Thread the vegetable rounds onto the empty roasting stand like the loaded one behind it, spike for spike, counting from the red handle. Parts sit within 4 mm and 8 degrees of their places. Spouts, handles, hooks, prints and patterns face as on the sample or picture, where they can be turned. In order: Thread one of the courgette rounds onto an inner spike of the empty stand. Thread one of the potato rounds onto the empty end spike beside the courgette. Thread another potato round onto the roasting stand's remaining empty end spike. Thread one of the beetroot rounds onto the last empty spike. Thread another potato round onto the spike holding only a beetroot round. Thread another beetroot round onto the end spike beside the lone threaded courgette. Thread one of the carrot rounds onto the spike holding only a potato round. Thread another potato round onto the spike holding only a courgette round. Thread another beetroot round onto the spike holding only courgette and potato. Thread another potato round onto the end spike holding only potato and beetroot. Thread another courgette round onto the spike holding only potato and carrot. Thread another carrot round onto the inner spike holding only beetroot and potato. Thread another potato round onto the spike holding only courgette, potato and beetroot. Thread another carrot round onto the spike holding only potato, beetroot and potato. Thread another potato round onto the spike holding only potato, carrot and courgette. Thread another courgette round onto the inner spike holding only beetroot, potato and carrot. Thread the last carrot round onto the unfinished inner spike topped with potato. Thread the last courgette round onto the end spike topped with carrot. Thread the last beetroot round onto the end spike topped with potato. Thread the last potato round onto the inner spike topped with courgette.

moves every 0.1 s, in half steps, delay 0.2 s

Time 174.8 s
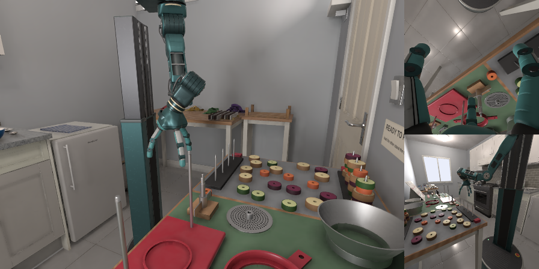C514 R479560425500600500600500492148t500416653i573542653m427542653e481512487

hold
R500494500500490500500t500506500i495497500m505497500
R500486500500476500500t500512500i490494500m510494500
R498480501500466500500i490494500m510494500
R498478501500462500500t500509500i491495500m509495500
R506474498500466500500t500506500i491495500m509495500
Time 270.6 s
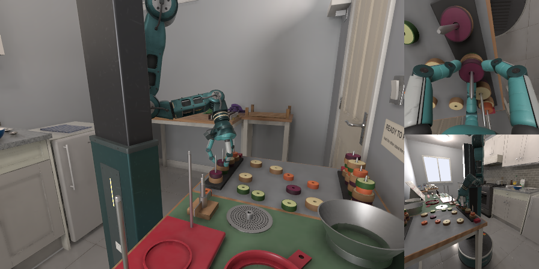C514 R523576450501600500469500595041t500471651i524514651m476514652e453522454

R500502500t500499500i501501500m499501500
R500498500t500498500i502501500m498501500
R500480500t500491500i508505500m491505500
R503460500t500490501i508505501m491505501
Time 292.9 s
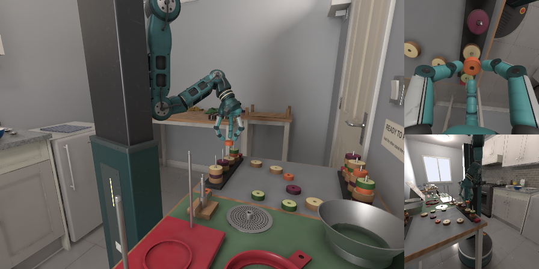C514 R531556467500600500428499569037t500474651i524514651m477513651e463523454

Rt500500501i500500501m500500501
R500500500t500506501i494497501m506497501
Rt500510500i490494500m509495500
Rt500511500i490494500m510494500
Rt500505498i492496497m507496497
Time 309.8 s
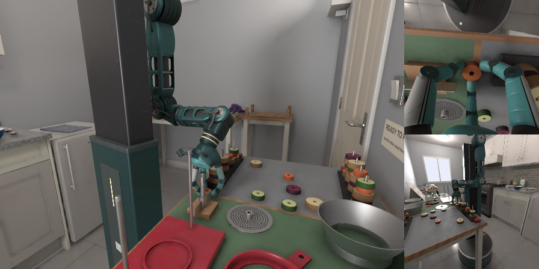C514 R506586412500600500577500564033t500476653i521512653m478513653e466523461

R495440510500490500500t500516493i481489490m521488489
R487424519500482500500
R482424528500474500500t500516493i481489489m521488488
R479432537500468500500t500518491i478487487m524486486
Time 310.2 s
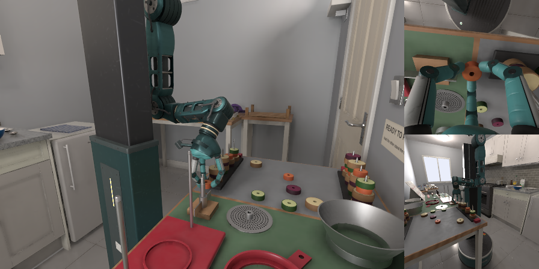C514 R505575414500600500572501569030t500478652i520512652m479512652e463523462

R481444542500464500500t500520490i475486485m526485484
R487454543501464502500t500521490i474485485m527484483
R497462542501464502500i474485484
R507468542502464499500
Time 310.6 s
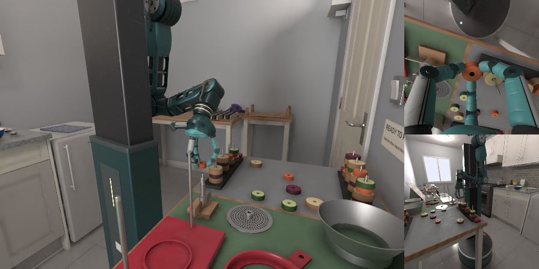C514 R502563422500600499554501584029t500478651i520512652m479512652e454521465

R518470537502464499500t500515494i481489490m521488489
R530472532500464500500t500514494i482490491m520488490
R539474524500464500500
R541478517501464502500m520488489
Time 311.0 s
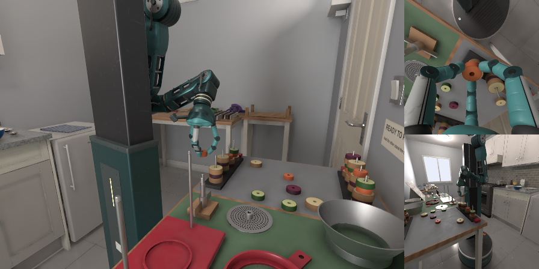C514 R505556430500600499530501595030t500478652i520512652m479512652e450521463

R542486512503464500500
R542494509502466499500
R529508504500476500500
R517520501500488500500
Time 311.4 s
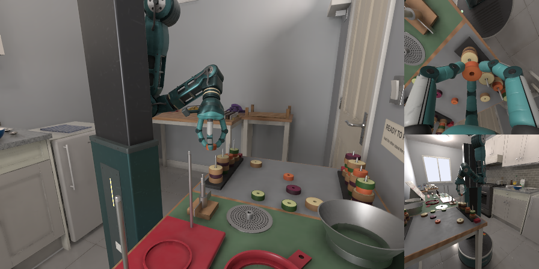C514 R513553432500600500505500600030t500478652i520512652m479512652e455522460

R506518500
hold
hold
hold
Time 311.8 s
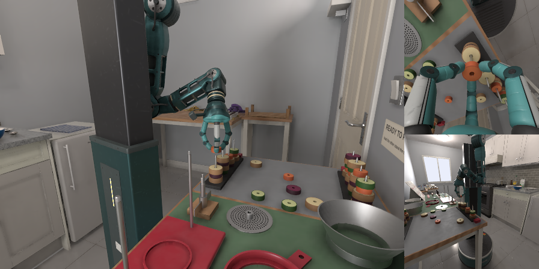C514 R516556433499600500500500600030t500478652i520512652m479512652e455522459

R499508498
R497518497502498499500
R497522497
R499522498
R500520500
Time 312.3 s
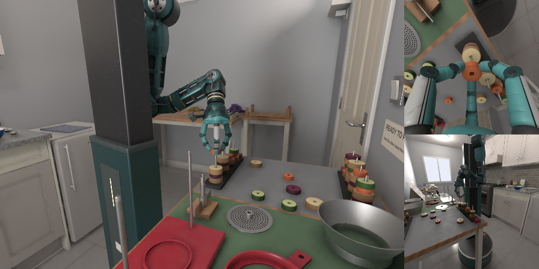C514 R515558432500600501499499600030t500478652i520512652m479512652e453522460

R500522500t500515493i480489489m521487488
R500520500498500501500t500518492i477488488m523486487
Rt500520490i475486485m526485485
R501516502t500521490i474485485m527484484
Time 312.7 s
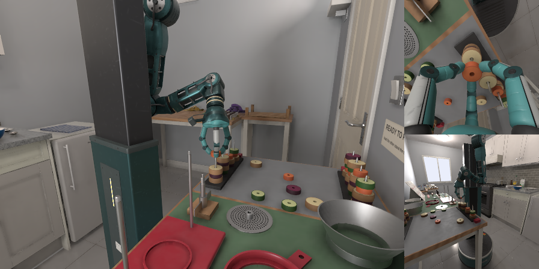C514 R515561432501600500499500600029t500479651i520512651m479512651e453521460

hold
R501514502t500516493i480488490m521488489
R501506502t500505498i493496497m508496497
R501500502t500499500i500500501m500500501
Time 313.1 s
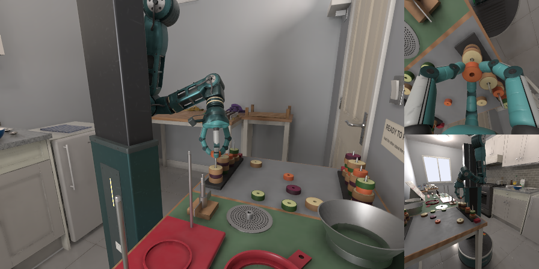C514 R515561432501600499499501600029t500479651i520512651m479512651e453521460

R501500502t500499500i501501500m499500500
Rt500499500i501501500m499501500
Rt500498499i501501499m498501499
R498498501t500497500i502501500m497502500
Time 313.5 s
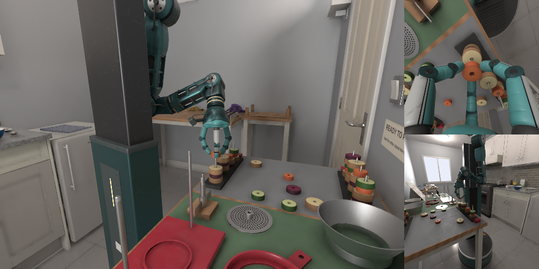C514 R515560432500600500499500600034t500476652i522513652m478513652e453522460

R500482503i502501500
R501466504t500498500m499501500
R501472502t500497500
R500488500t500497501i501501501m499500501
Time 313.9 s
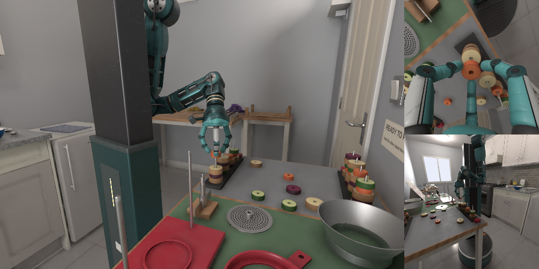C514 R515557433500600500499500600039t500474652i524514651m475514652e454522460

Ri502501501
Rt500498501
Rt500502500i499499500m502499500
Rt500508500i493496500m507496500
Rt500512500i490494500m511494500
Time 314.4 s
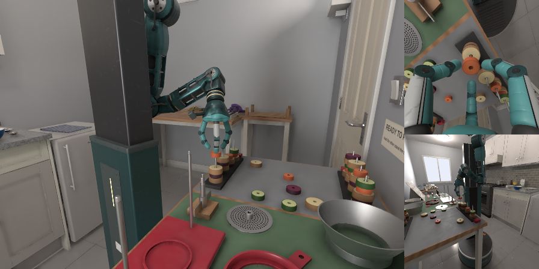C514 R515555433500600500499500600043t500470653i526515652m474515653e454522460

Rt500511500i490494500m510494500
Rt500504499i496498499m505497498
Rt500511496i487492494m514492493
R500502500t500501500i499500500m501499500
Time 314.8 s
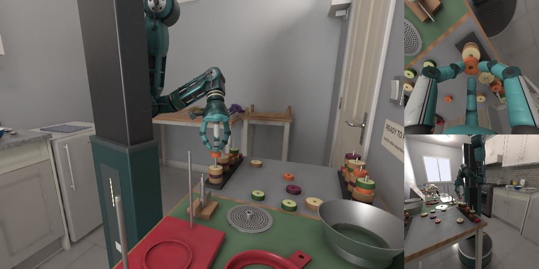C514 R515555433500600500499500600020t500482653i516509652m484509653e454522460

R500512500t500507498i492495497m508495497
R500524500t500496502i504502503m495503503
R500536500
R500548503
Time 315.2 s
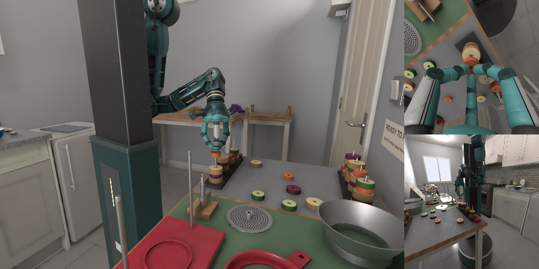C514 R515557433500600500499500600007t500487651i510506650m491505650e454522460

R500562503t500494503i506503504m494504504
R501566502t500493504i507504505m493504505
R501558502i508504505m492505505
R500546503t500492504i509505505m491505505
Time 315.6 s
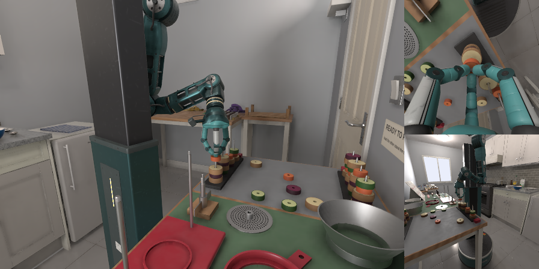C514 R515563432501600499499501600006t500488650i510506649m491505649e452521460

R500532503t500491504i509505505m489506505
Rt500490505i510506506m489507506
Rt500489505i511506506m488507506
Rt500488505i512507506m487508506
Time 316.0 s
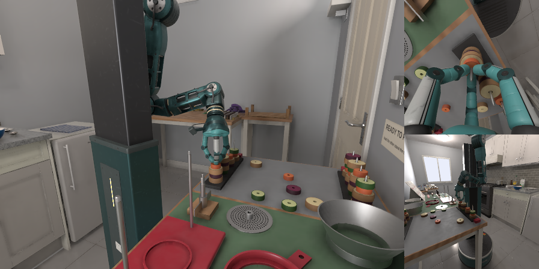C514 R516568432501600499499501600007t500488650i510506650m490505650e451521460

R500518503t500485505i515509506m484509506
R500504503t500477505i522513506m477513506
R500490503t500470503i529517504m470517504
R503472500501500502500t500477500i533519501m467519501
R510454502500498500500t500490497i515509497m486508497
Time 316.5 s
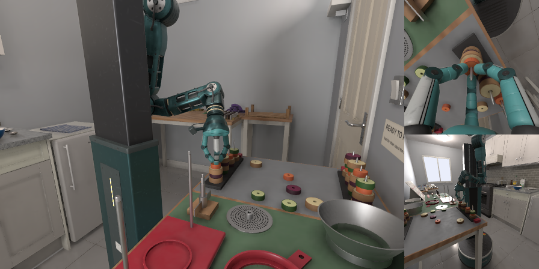C514 R515567433500600500499500600034t500472655i520512654m479512654e451521460

R534454505500492500500t500499498i501501497m499500497
R561464513500484500500t500503499i494496499m507496499
R589484524500476500500i494497500
R603506538500472500500
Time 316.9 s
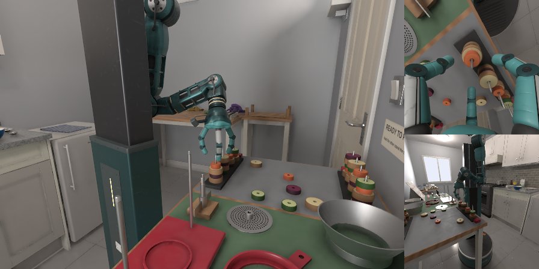C514 R520559433500600500496500600073t500458653i540523653m460523653e459523458

R607524551500470500500
R598532559502470499500
R587536571502470499500
R578538578502470499500
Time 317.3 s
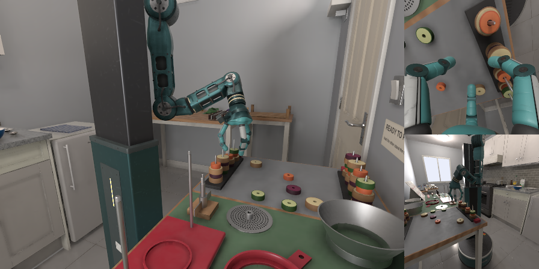C514 R541561442500600499476500597065t500460653i535520653m465520653e475523457

R567544588502472499500
R557548591502472499500
R545552590502474499500
R535552581502478499500
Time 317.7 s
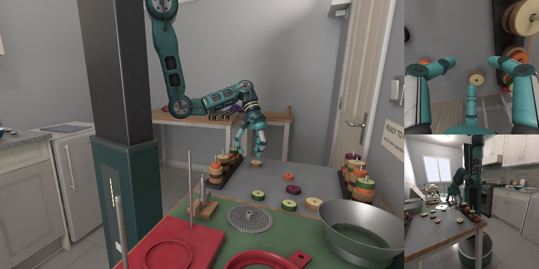C514 R556570458499600500456500590065t500460653i535520653m465520653e486522461

R520550554502486499500
R508542528502492499500
R501524507
hold
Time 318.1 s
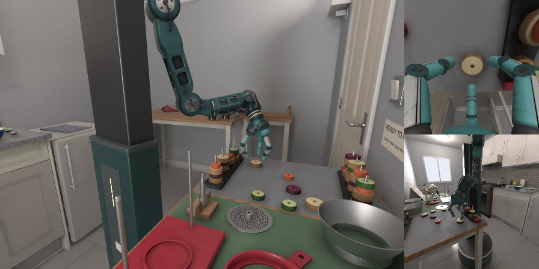C514 R562580473499600500444500583065t500460653i535520653m465520653e491521465

hold
hold
R500514500t500503500i497498500m503498500
R500524500t500506500i495497500m505497500
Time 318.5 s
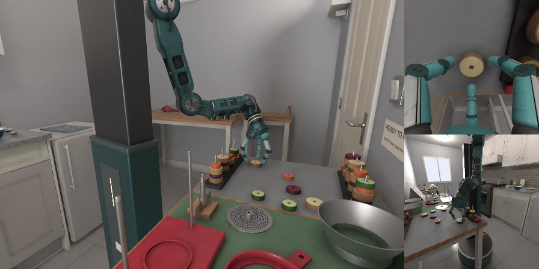C514 R562582473500600500444500583065t500460653i535520653m465520653e491521464

R500524500
R502512499499500498500t500506500i495497500m505497500
R500506500t500506500i495497500m505497500
Rt500506500i495497500m505497500
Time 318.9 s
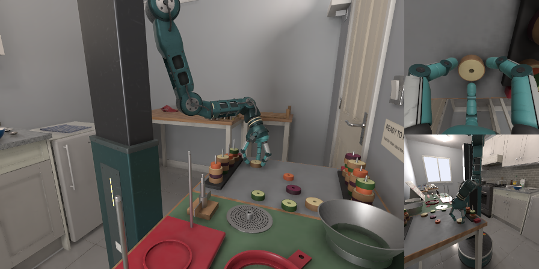C514 R562586473500600500444500583054t500465653i531518653m469518653e491521465

Rt500501500i498499500m505497500
R499500498t500502499i498499499m502499499
Rt500510496i487493495m512493495
R500498500t500520492i477487489m522487489
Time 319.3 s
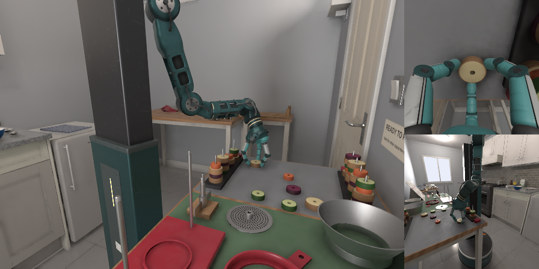C514 R562586473501600500444500583048t500468653i529517653m473516653e491521465

R500480500t500525489i470483484m529483484
R498456501t500524490
R493428504500498500500i472484485m528484485
R484410509500494500500
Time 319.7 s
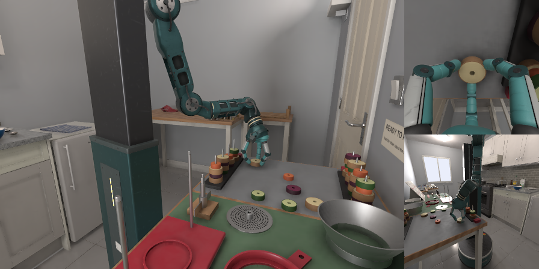C514 R562582473501600500444500583043t500470652i526515652m474515652e490521464

R467402517500490500500
R451406526498484501500
R435416535500480503500
R425432538501478502500
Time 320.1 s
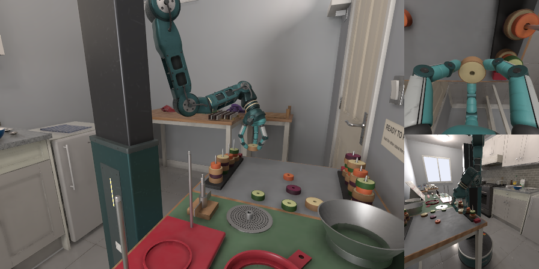C514 R556563476501600500438501579043t500470652i526515652m474515652e486522464

R426454537501478502500
R438478532498480501500
R460504521498488501500
R482522510501494502500
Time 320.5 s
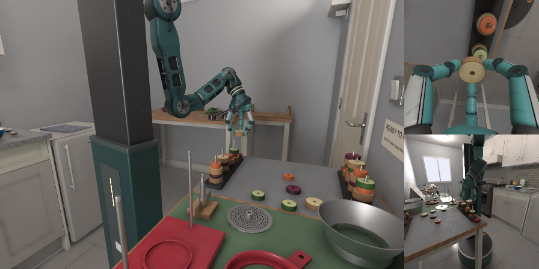C514 R542553483501600500427501569043t500470652i526515652m474515652e479523462

R495520504
hold
hold
hold
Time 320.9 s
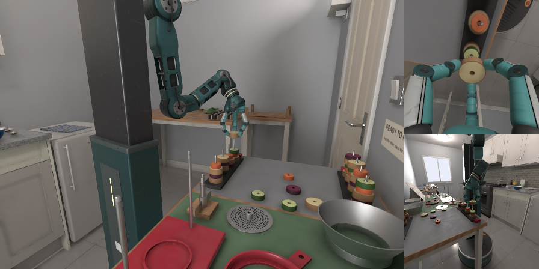C514 R539556485500600500425500567043t500470652i526515652m474515652e476523461

R502508499
R503518497
R500522497
R499522498
R500524500
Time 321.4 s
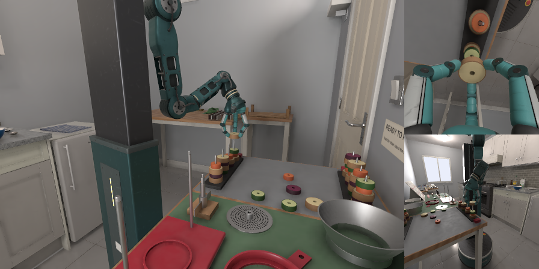C514 R540558485500600500425500567043t500470652i526515652m474515652e476523460

R500530500
R500542500
R500554500i473484486m527483485
R500558500
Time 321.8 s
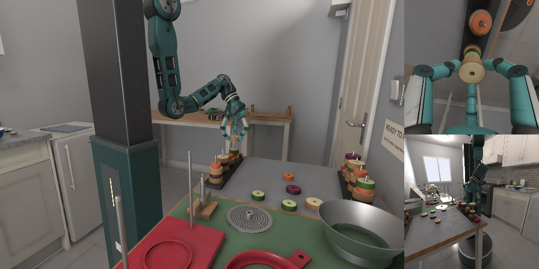C514 R540561485501600500425500567043t500470652i526515651m474515652e475523460

R500558500
R500548500
R500538500
R500528500
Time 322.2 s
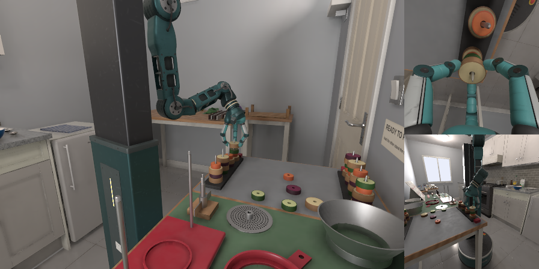C514 R540570485501600500425500567043t500470652i526515651m474515652e473523459

hold
hold
R500514500t500518493i479488491m521488490
R500504500t500506498i492495498m508496498
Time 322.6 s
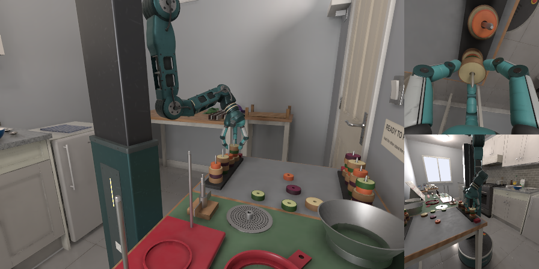C514 R540571485501600501425501567043t500471652i526515651m474515651e473523459

R500502500t500499500i500500501m500500501
R500502500t500499500i501500500m499500500
Rt500498500i501501500m499501500
R502498499t500498500m498501500
